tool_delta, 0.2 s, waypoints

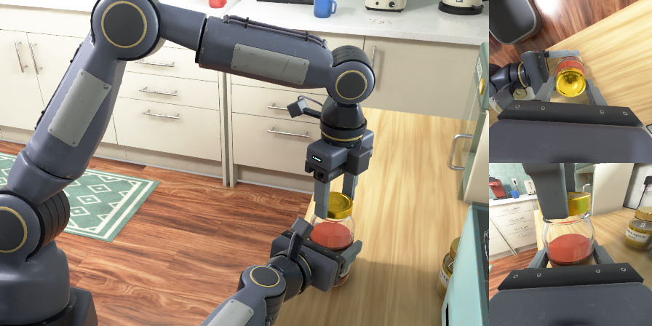R 152 589 685, 61 18 77, 78 1 -62, 75. L 145 502 675, 0 100 -1, 74 0 67, 60. Camera 665, -1 53 85, 100 1 0

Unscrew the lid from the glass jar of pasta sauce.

R500499500500500499485 L500499499501501444485
